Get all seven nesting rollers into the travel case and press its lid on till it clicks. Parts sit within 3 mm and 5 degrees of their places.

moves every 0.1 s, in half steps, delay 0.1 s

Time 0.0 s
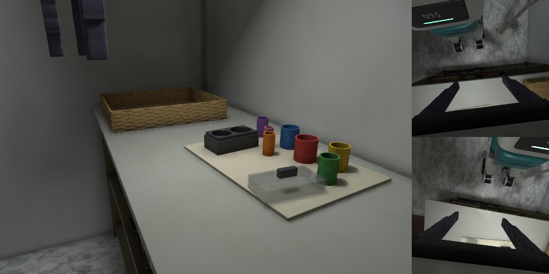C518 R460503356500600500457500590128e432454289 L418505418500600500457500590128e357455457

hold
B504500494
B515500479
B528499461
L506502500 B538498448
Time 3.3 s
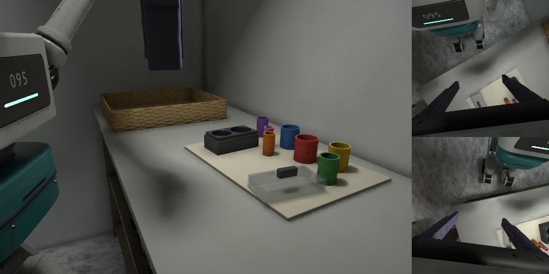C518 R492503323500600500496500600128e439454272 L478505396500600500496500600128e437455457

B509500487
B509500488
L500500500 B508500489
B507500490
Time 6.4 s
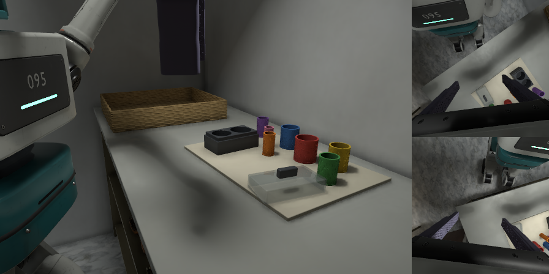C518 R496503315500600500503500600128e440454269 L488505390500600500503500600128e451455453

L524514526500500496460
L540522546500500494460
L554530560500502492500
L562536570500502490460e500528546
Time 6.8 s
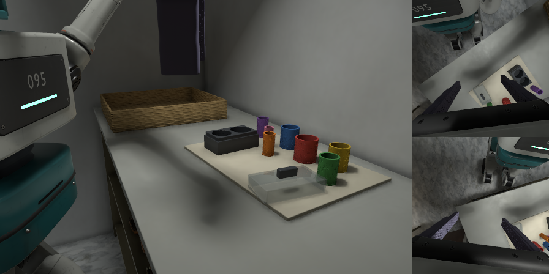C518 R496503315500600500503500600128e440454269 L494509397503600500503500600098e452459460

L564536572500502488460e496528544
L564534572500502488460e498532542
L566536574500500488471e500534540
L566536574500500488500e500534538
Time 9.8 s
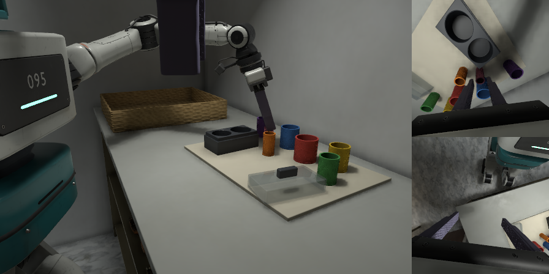C518 R496503315500600500503500600128e440454269 L548560454534594497508500600038e456494485

hold
hold
L500500500500500500487
hold
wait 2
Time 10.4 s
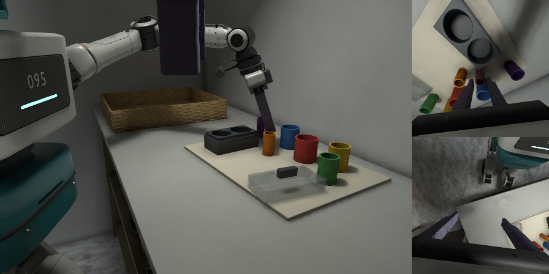C518 R496503315500600500503500600128e440454269 L548561454534594497508500600038e456494485

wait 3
L500500500500500500497
hold
hold
L500484500500500500495
L498462500
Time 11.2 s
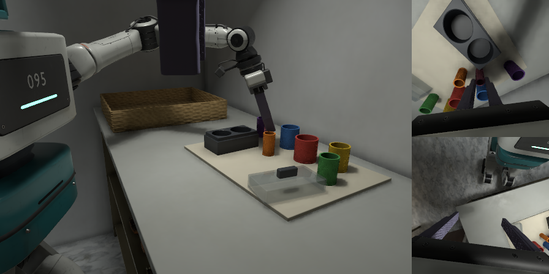C518 R496503315500600500503500600128e440454269 L548560454534594497508500600027e456494485

L492436500
L482420504e484472500
L458426512e464478514
L434444516e446494528
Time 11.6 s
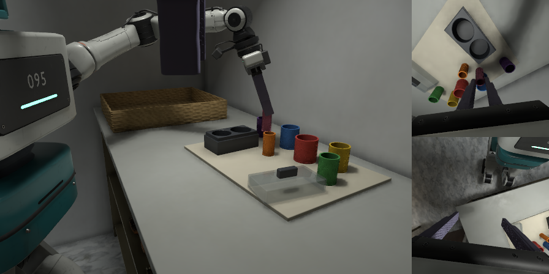C518 R496503315500600500503500600128e440454269 L545546454534594497508500600027e454490485

L426472518
L430494518
L450510512
L470514506
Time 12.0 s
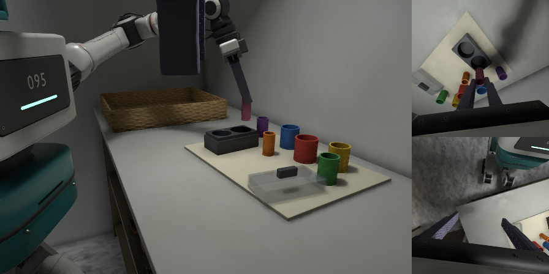C518 R496503315500600500503500600128e440455269 L530541458535594497508500600027e442492492

L486510502
hold
hold
hold
hold
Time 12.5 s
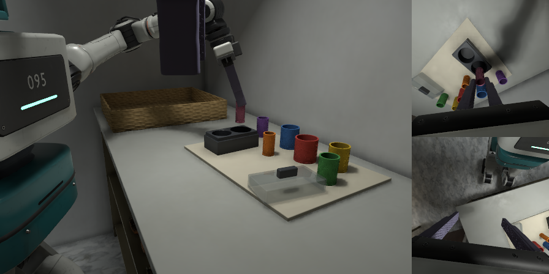C518 R496503315500600500503500600128e440455269 L527543459534594497508500600027e439494494

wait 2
L502502500
L504504498
L504510498
L500520500
L500534500
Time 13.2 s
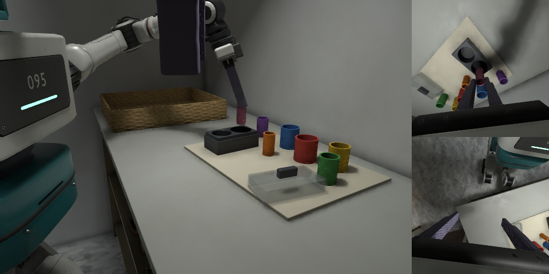C518 R496503315500600500503500600128e440455269 L528545458534594497508500600027e439495494

L500542500
L500548500
L500550500e496508504
L500542500e496506504
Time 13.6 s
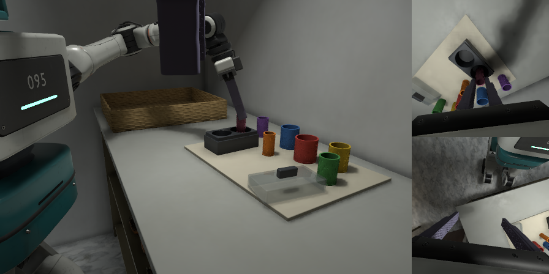C518 R496503315500600500503500600128e440455269 L528554458534594497508500600027e439498495

L500528500
L498518500
L500510500
L500504500
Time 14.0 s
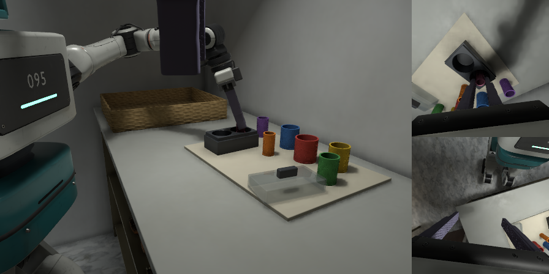C518 R496503315500600500503500600128e440454269 L528559458534594497508500600027e439499496

hold
hold
L500500500500500500516
hold
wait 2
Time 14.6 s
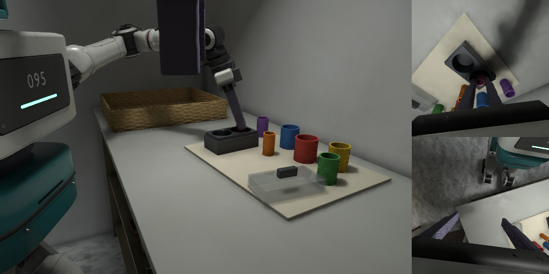C518 R496503315500600500503500600128e440454269 L528560458534594497508500600028e439499496

hold
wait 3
L500486500
L502472496
L518464478
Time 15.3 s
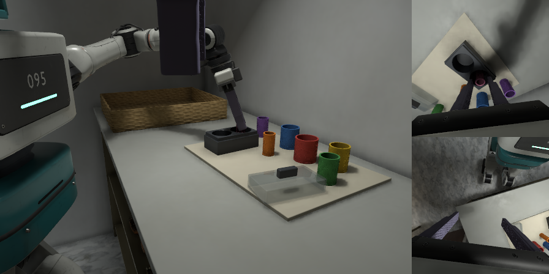C518 R496503315500600500503500600128e440454269 L528559458534594497508500600043e439499496

L538466460
L552480444
L558494436e566462452
L554504440
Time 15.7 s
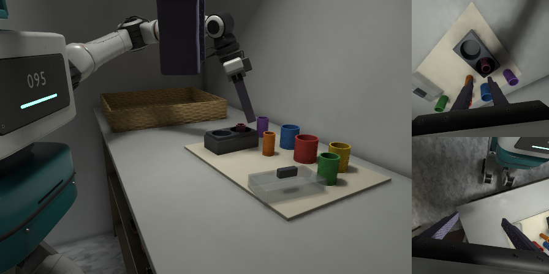C518 R496503315500600500503500600128e440454269 L535552451534594497508500600043e447493490

L544506452
L530512468
L516514484
L506510494
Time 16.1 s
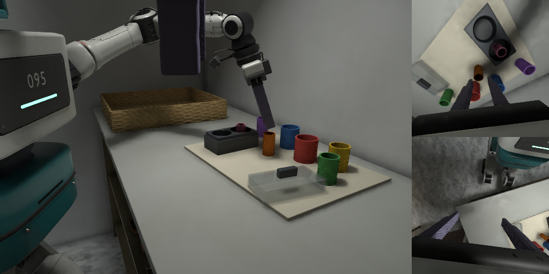C518 R496503315500600500503500600128e440454269 L544554439534594497508500600043e458489481

hold
hold
hold
hold
L500512500
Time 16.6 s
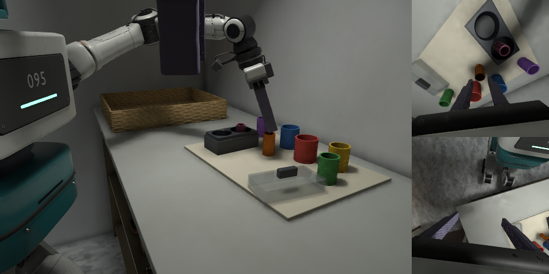C518 R496503315500600500503500600128e440454269 L545555439534594497508500600043e459489481

L500522498
L500528500
L500524500
L498514500
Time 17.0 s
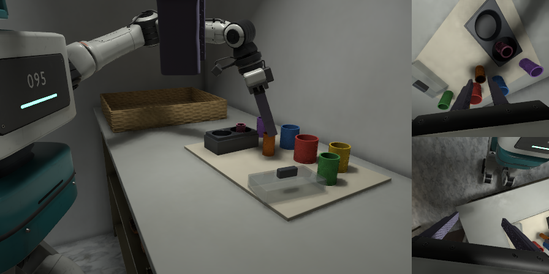C518 R496503315500600500503500600128e440454269 L545559439534594497508500600043e459490481

hold
hold
hold
L502500500500500500487
hold
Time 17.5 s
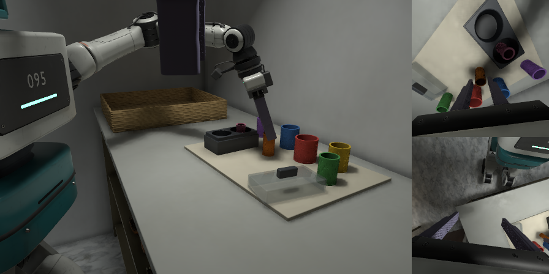C518 R496503315500600500503500600128e440454269 L545560439534594497508500600043e459491482

L500500500
hold
hold
hold
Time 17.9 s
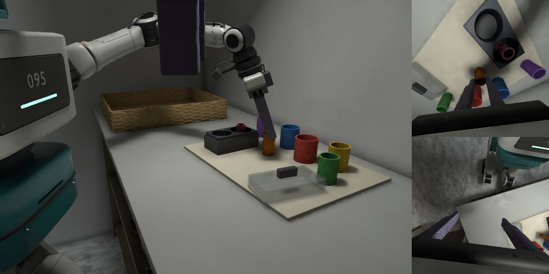C518 R496503315500600500503500600128e440454269 L545560439534594497508500600032e459491482

hold
L500500500500500500497
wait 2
L500484500500500500495
L498464500
L490438502e486474498
L476422508
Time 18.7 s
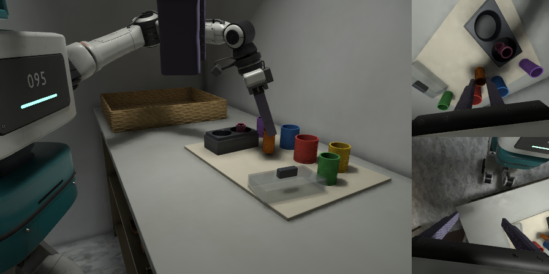C518 R496503315500600500503500600128e440454269 L544555439534594497508500600032e458488482

L450426516
L428444526
L414468529
L408486531
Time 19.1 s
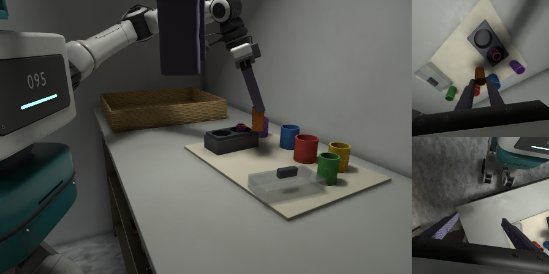C518 R496503315500600500503500600128e440454269 L535542442535594497508500600032e450487486

L414500527e436530538
L428506524
L450512516
L470514510
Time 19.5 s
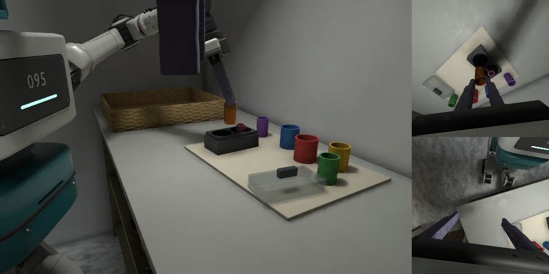C518 R496503315500600500503500600128e440454269 L517540449535594497508500600032e435494496

L486510504
hold
hold
hold
hold
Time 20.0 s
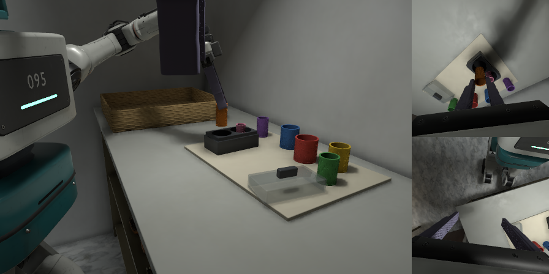C518 R496503315500600500503500600128e440454269 L513542450534594497508500600032e433497497

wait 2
L500504502
L500508502
L500514502
L500520500
L500530500
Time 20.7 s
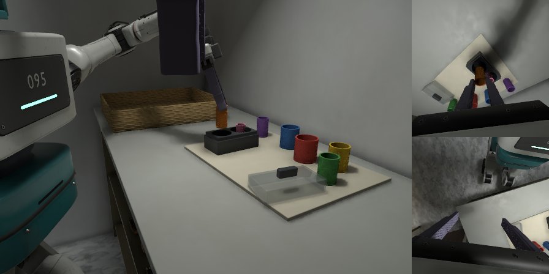C518 R496503315500600500503500600128e440454269 L513544450534594497508500600032e432498498

L500540500
L500548500
L498550500
L500540500
